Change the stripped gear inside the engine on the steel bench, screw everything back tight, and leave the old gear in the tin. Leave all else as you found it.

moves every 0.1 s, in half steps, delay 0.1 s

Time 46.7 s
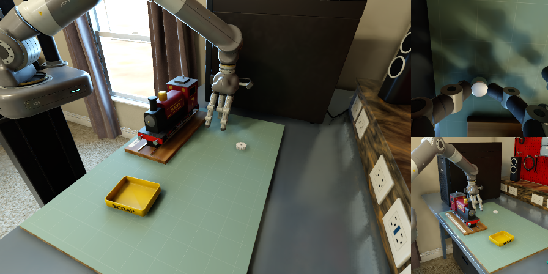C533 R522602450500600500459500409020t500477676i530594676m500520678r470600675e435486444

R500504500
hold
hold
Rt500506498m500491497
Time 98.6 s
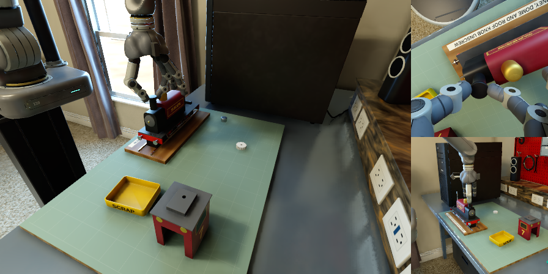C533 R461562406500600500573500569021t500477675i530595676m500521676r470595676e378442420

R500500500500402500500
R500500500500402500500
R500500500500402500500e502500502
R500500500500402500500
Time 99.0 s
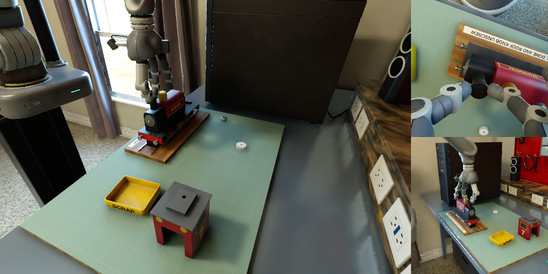C533 R461562406500600500505500600021t500477675i530595676m500521677r470595677e377442419

R500500500498402500500
R500500498498422500500
R500498500500462500500
R500494500
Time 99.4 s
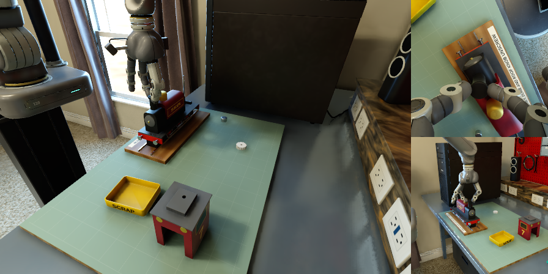C533 R461562406500600500440500580021t500477675i530595676m500521677r470595677e377441419

R500494500500500500500
R500494500
hold
hold
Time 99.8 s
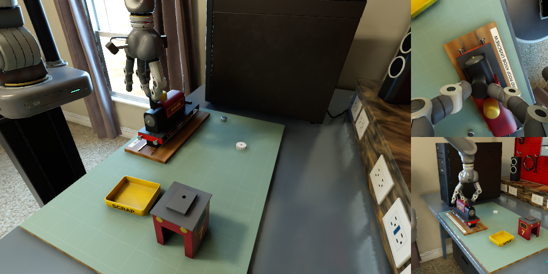C533 R461561406500600500436500577021t500477675i530595676m500521677r470595677e377441419

hold
R500488500
R500476498500504500500
R500468490500518500500
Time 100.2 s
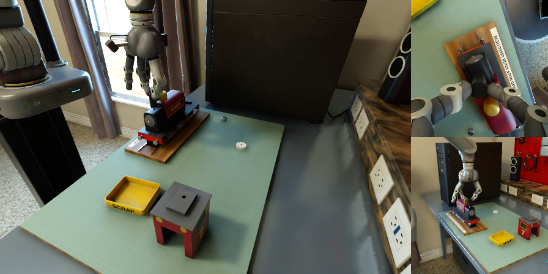C533 R461558406500600500437500578021t500477675i530595676m500521677r470595677e376441420

R502468480500540500500
R504480468500568500500
R504496458500588500500
R503512452500598500500
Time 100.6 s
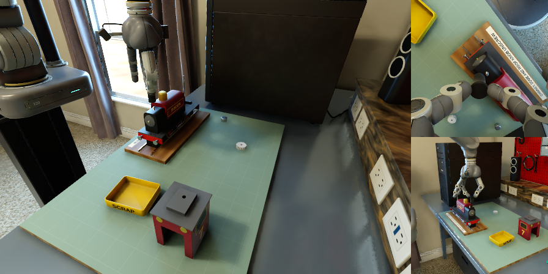C533 R462553400500600500472500596021t500477675i530595676m500521677r470595677e375441420

R505518450500602500500
R505526452500602500500
R503534452500600500500
R503542452500602500500
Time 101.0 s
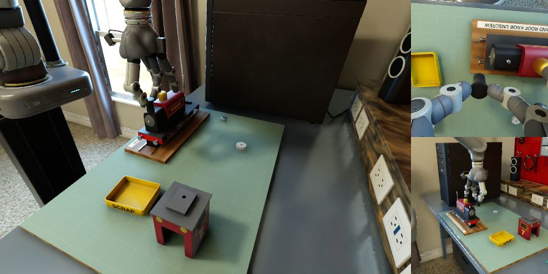C533 R463558389500600500548500588021t500477675i530595676m500521677r470595677e379442417

R505550452498602500500
R505562452498602500500
R503570450498602498500
R503576452500600498500
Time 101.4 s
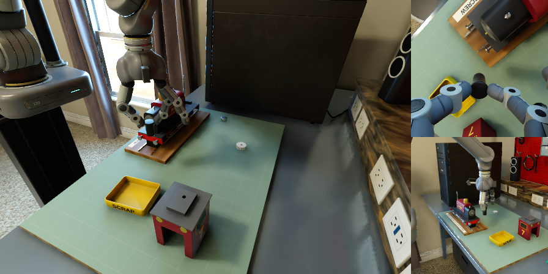C533 R464571379499600500596501527021t500477675i530595676m500521677r470595677e388446412

R504578456500594498500
R504580464498572498500
R502574478498546498500
R500554490500524498500
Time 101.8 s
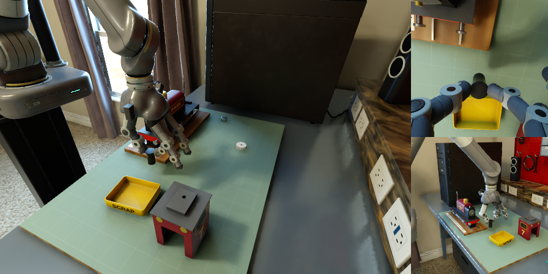C533 R464590369499600500593500462021t500477675i530595676m500521677r470595677e402454406

R500534498
R500524500
R498520502
R500512500
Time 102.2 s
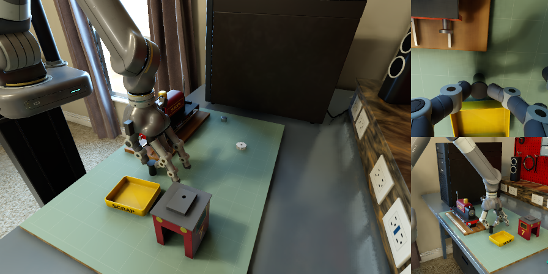C533 R464596369500600500591500459021t500477675i530595676m500521677r470595677e405456405

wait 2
Rt500509497m500487496
Rt500501500m500499500
Rt500498500m500501500
Rt500497500m500502500
Rt500497500m500503500
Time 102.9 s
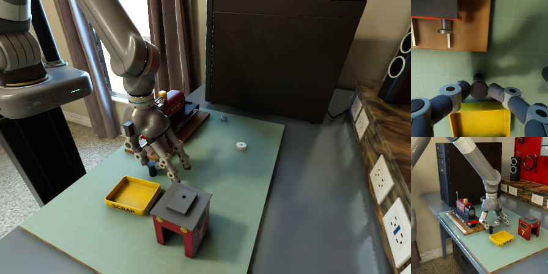C533 R464597369500600500591500459024t500475675i530595676m500522677r470595677e405457405

hold
Rt500498500
Ri500510495m500502500r500510495
R500494500t500498500i500517491m500502501r500517491
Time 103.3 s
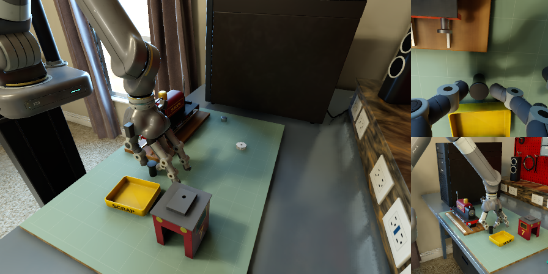C533 R464597369500600500591500460030t500472675i530595676m500525677r470595677e405457404

R500486500i500519489m500502501r500517490
R500476500i500516489m500502501r500515490
R500468500t500499500i500511491r500511491
R500452508500512502500i500510492r500511491
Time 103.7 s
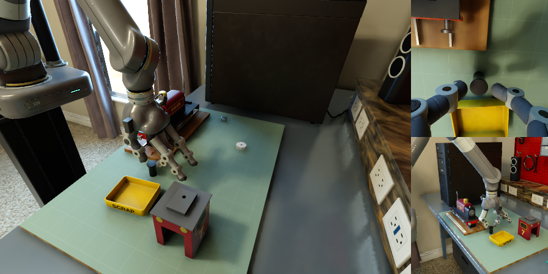C533 R464593369501600500591500460033t500471676i530616664m500527678r470615665e404456405

R500428522500536502500i500507494m500501500r500508493
R500418538500558500500
R501426550500576500500
R503436556500584502500i500503497
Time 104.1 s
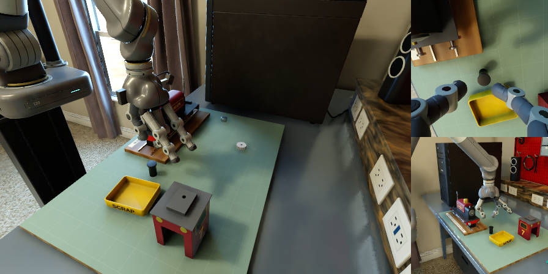C533 R464578375501600500573499432035t500470676i530622660m500528678r470624658e397450412

R505444556500586502500
R503448556500586500500
R501454554500584500500
R501460552502582500500i500504496
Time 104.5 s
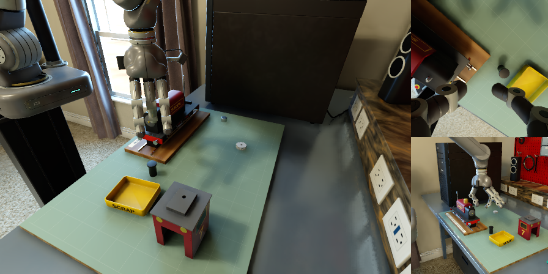C533 R465565387501600499515499401035t500470676i530622660m500528678r470624657e389445422

R503464552502582500500
R503466552500582502500
R503464552500582502500
R503464552500582500500
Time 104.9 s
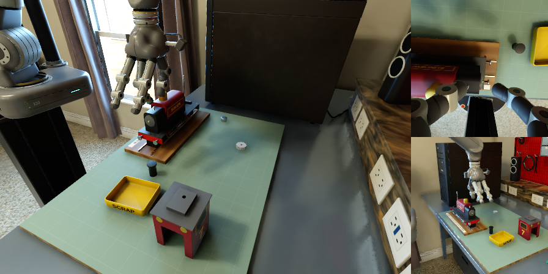C533 R466557399500600499453500412035t500470676i530622660m500528678r470624657e383443427

R503466552500582500500
R503468552502582500500
R503476552502580500500
R503496552500580500500
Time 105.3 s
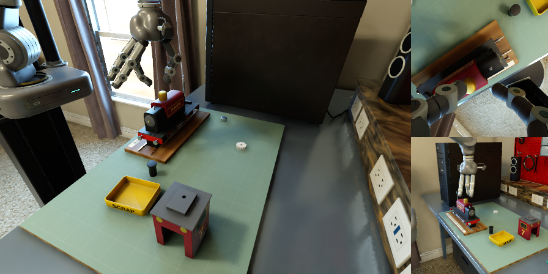C533 R466549411500600500410500457035t500470676i530622660m500528678r470624657e378441430

R500514544500570500500
R500528524500538500500
R500528504
R500516498
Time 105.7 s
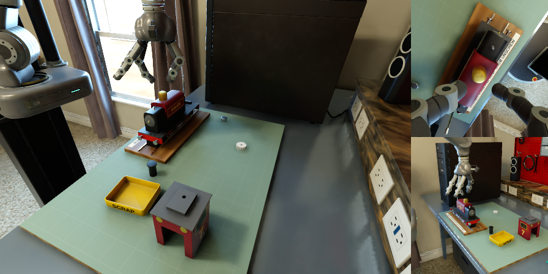C533 R467554418500600499400500496035t500470676i530622660m500528678r470624657e379441432

hold
hold
hold
R500518500
R500534502e518506512
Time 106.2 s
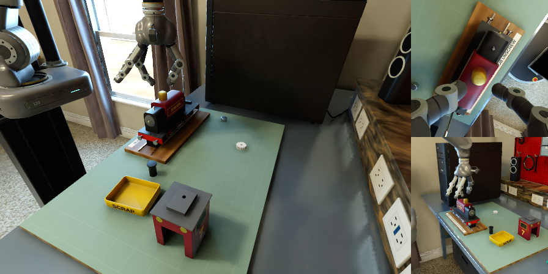C533 R467555418500600500400500496035t500470676i530622660m500528678r470624657e380442432

R500536502
R500532502
R498526498
R500520498
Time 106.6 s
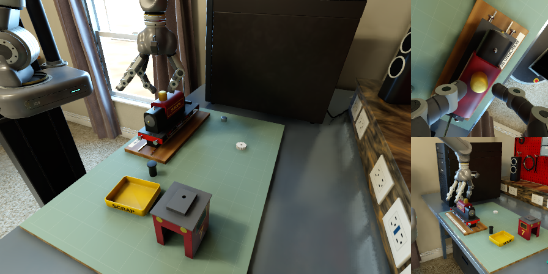C533 R467562419500600500400500496035t500470676i530622660m500528678r470624657e383443434

R500512500
hold
hold
hold
R500500500500498500500t500504500i500503497m500495500
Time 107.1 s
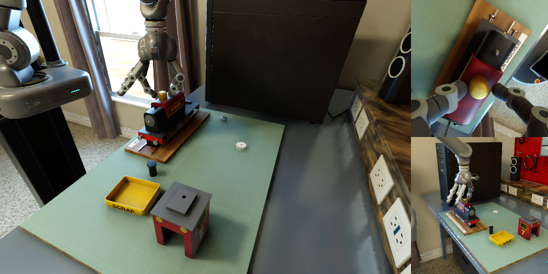C533 R467565418500600500400500496035t500470676i530622660m500528678r470624657e384443435

R500500500500496500500
R500500500500496500500t500504500m500495500
R500500500500492500500t500504500m500496500
R500500500500482500500t500500501m500499500
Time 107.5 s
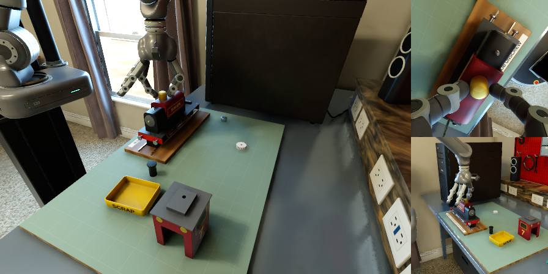C533 R467565419500600500400500493027t500473676i530621660m500524678r470624657e384443434

R500500500500466500500t500509497i500502499m500485495r500497503
R500500500500438500500t500518493i500498502m500472488r500493506
R500500498500414500500t500521491i500494505m500468485r500493506
R500500498500404500500t500518493i500492506m500471487r500492506
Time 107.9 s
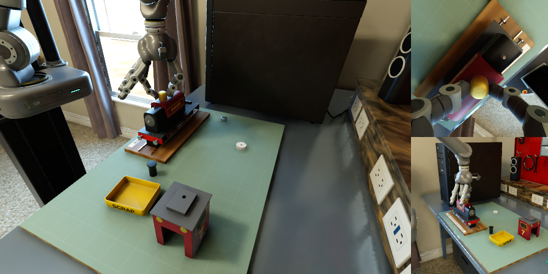C533 R467565419500600500410500457022t500476675i530621661m500521677r470620661e384443433

R500498498500402500500i500492506m500472488r500492506
R502498500500402500500t500517494i500493505m500473489r500492506
R502498500500402500500i500492505m500474489r500492505
R502498500500402500500t500516494i500492505r500492505
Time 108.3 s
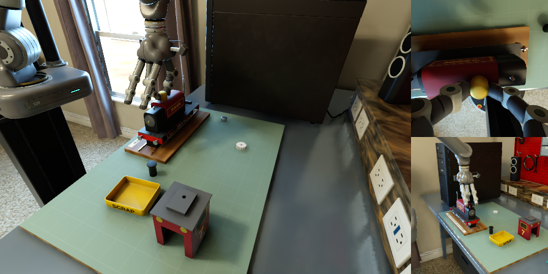C533 R467565418500600500456500410021t500476675i530612667m500521677r470612667e384443431

R502498500502402500500i500493504m500475489r500492505
R502498500502402500500t500515495i500494504m500476490r500492505
R502498502500402500500i500495503r500493504
R502498502500402500500i500496502r500496502
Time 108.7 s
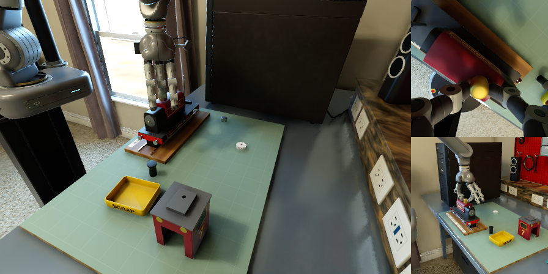C533 R467565418500600500530500405021t500476675i530604672m500521677r470603673e384443429

R502498502500402500500i500499500r500498501
R502498504500402500500t500514495i500499500m500477491r500498501
R502500504500402500500i500498501m500478491
R502500504502402500500t500513495i500497501
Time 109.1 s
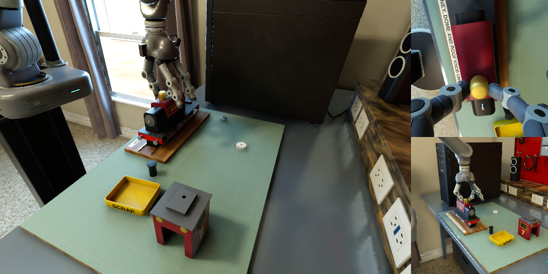C533 R467565418500600499587500452022t500476675i530600674m500521678r470599675e384443427

R500498504502402502500i500497501
R500498504500402500500i500497501m500479492r500499500
R500500504500402500500
R498498504500402500500
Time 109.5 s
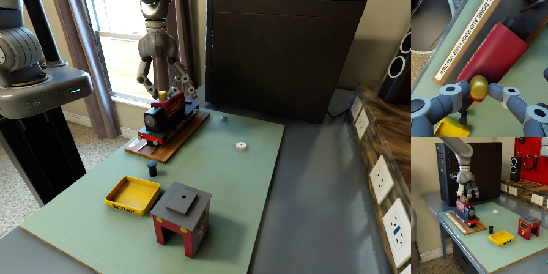C533 R467565418500600500597500525022t500476675i530596676m500521678r470597676e383443425

R498498504500402500500t500514495i500498501r500498501
R498500504500402500500
R498500504500402502500
R498498504500402502500
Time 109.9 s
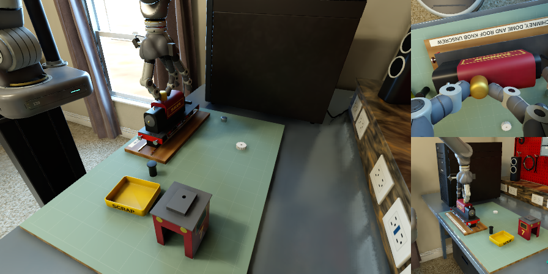C533 R467565418501600500553500585022t500476675i530595676m500521678r470595676e383443423

R496498502500404500500
R496500502500404500500
R496500502500402500500e500500500
R496498500500402502500
